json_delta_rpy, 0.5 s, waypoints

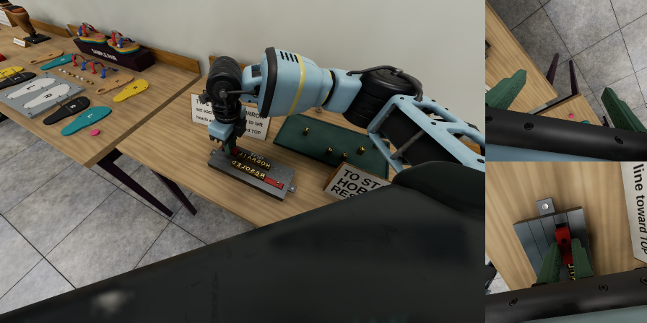R 497 -80 49, 0 1 -100, 70 -72 0, 17. L 419 285 313, 0 0 -100, 0 100 0, 110. Base. Head -17 56. Camera 182 -21 438, 53 -17 -83, -30 -95 0

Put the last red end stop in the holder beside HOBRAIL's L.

{"right": {"position": {"x": 0.2, "y": -0.1, "z": -5.1}, "rotation": {"roll": 0.0, "pitch": 0.0, "yaw": 0.5}, "grip": 0.00}, "left": {"position": {"x": -0.8, "y": -0.5, "z": 0.4}, "rotation": {"roll": -0.3, "pitch": -0.2, "yaw": 0.0}}, "base": {"forward": -0.1, "left": 0.1, "turn_left": 0.0}, "head": {"pan": -0.1, "tilt": 0.0}}
